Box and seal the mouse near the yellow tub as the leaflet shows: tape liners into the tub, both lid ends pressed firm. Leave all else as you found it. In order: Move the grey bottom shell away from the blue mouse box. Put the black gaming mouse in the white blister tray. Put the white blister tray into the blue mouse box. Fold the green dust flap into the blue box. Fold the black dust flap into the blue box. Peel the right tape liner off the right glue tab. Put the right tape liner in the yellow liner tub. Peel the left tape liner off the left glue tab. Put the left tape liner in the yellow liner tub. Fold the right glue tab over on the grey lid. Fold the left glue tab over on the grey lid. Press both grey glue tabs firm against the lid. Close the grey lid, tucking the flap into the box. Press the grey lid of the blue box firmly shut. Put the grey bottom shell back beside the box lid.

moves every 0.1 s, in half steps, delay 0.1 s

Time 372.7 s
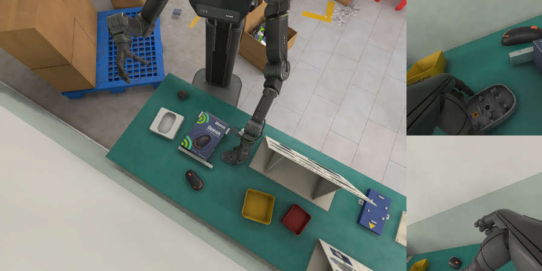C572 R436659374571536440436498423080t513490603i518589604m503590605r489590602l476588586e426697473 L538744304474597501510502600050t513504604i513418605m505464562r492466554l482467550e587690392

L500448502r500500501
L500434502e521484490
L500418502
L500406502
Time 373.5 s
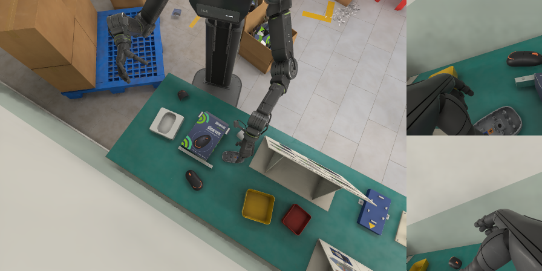C572 R436659374571536440436498423080t513490603i518589604m503590605r489590602l476588586e426697473 L538722304474597500510502600050t513503604i513418605m505463562r492466555l482467550e593685390

hold
hold
hold
B500501499
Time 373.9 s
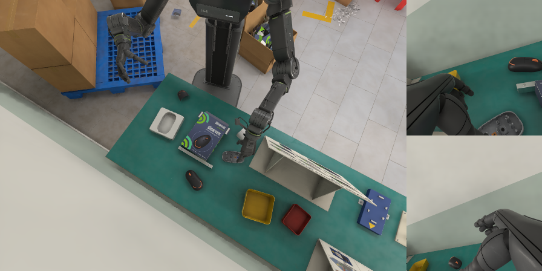C572 R436659374571536440436498423080t513490603i518589604m503590605r489590602l476588586e426697473 L538717303474597501510502600050t513503604i513418605m505463562r492466555l482467550e594684389

B502505492
B506512477
B512521461
B516529446
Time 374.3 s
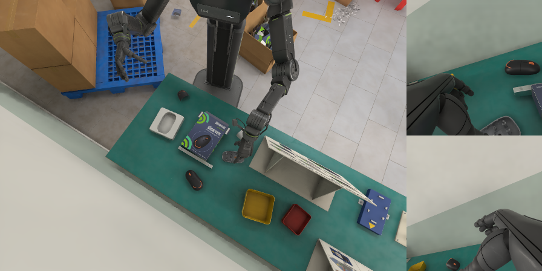C572 R434659376569536437433498426080t513490603i518589604m503590605r489590602l476588586e427697474 L533716301474597502514502599050t513503604i513418605m505463562r492466555l482467550e593684386

L503502497 B520535436
B522539429
B523540426
B522539427
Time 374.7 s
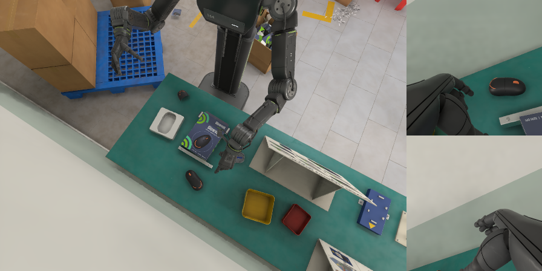C572 R428659382556536425420498440080t513490603i518589604m503590605r489590602l476588586e438697480 L511717290475597507532502595050t513503604i513418605m505463562r492466555l482467550e586684364

B520535434
R500500504 B517530444
B513523458
B508515474
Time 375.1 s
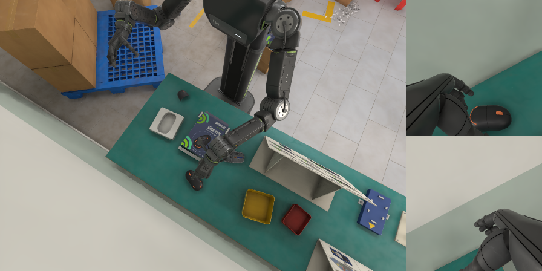C572 R423659389541537417411498455080t513490603i518589604m503590605r489590602l476588586e451697485 L488717284476596511549502587050t513503604i513418605m505463562r492466555l482467550e575684343

hold
hold
hold
hold
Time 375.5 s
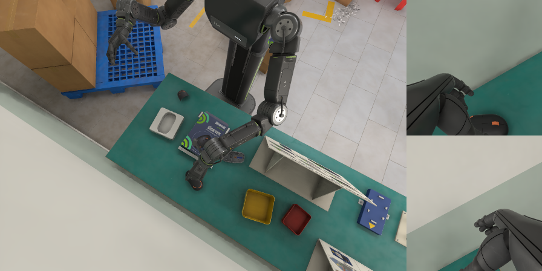C572 R422659392539536415410498457080t513490603i518589604m503590605r489590602l476588586e455697485 L485716284477597512551502586050t513503604i513418605m505463562r492466555l482467550e571684338

hold
hold
hold
hold
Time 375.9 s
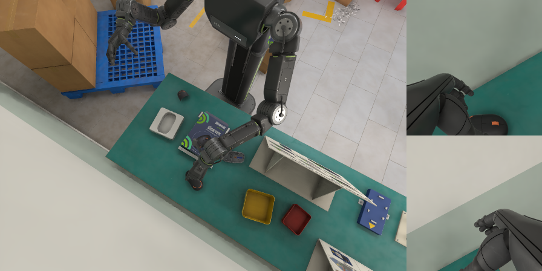C572 R422659391539536415410498457080t513490603i518589604m503590605r489590602l476588586e455697485 L484717284477597512551502586050t513503604i513418605m505463562r492466555l482467550e571684338

hold
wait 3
Lt500501500i501499500m500500505
Lt500504500i504496500m499495522
Lt500506499i506494499m499475537
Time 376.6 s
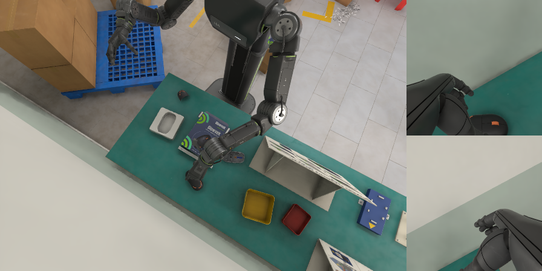C572 R422659391539536415410498457080t513490603i518589604m503590605r489590602l476588586e455697485 L484717284477597512551502586050t513504604i513417605m505464566r492466555l482467550e571684338

Lt500506499i506495499m499453535
Lm500457518
Lm502471504
hold
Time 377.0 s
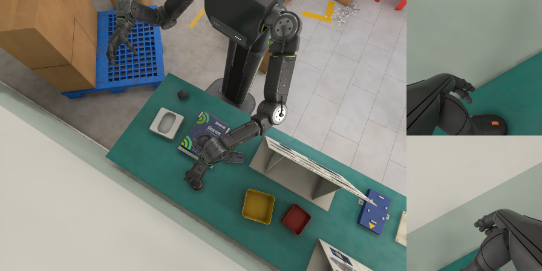C572 R422659391539536415410498457080t513490603i518589604m503590605r489590602l476588586e455697485 L485717284477597512551502586080t512510603i520411604m504423606r492466555l482467550e571684338

Lm501495500
hold
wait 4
L500492500491506491500
L499486498483514480500
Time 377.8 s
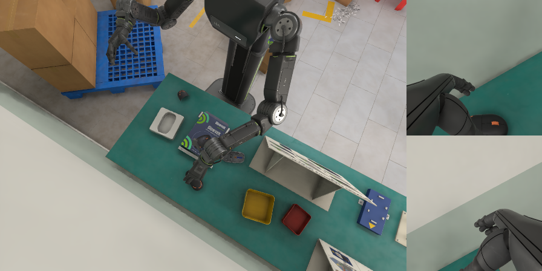C572 R422659391539536415410498457080t513490603i518589604m503590605r489590602l476588586e455697485 L485717284477597512551502586081t512511603i520411604m505411605r492466555l482467550e571684338

L498482497476520473500
L498482497473522470500
L498480497473522470500
L499480496473522470500
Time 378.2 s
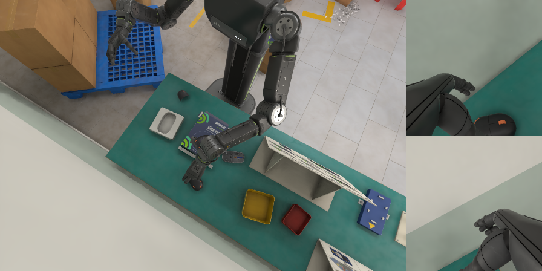C572 R422659391539536415410498457080t513490603i518589604m503590605r489590602l476588586e455697485 L484715283490599502559504580081t512511603i520411604m505411605r492466555l482467550e569681336

L499480496473522470500
L498484497473522470500
L498486497473522470500
L498490497473522470500
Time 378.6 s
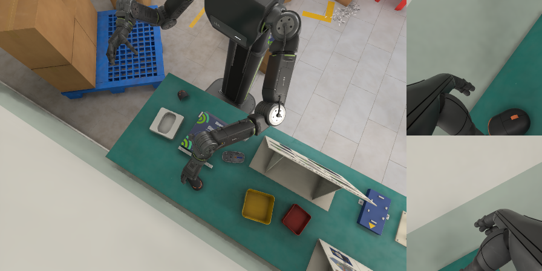C572 R422659391539536415410498457080t513490603i518589604m503590605r489590602l476588586e455697485 L484712282507599487570505571081t512511603i520411604m505411605r492466555l482467550e567678334

L499498496475522471500
L501508494473520473500
L503530493479516478500
L505554494484512484500
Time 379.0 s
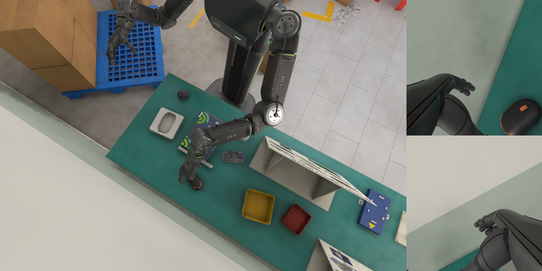C572 R422659391539536415410498457080t513490603i518589604m503590605r489590602l476588586e455697485 L484711280521593470579502561081t512511603i520411604m505411605r492466555l482467550e564676334

L507570493491508491500
L509572491
L506552495
L504528499500500500500
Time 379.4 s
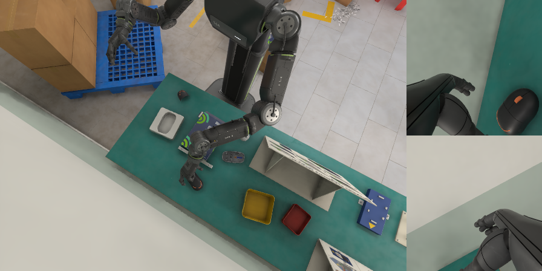C572 R422659391539536415410498457080t513490603i518589604m503590605r489590602l476588586e455697485 L485721278526589463582500557081t512511603i520411604m505411605r492466555l482467550e563679335

hold
hold
hold
hold
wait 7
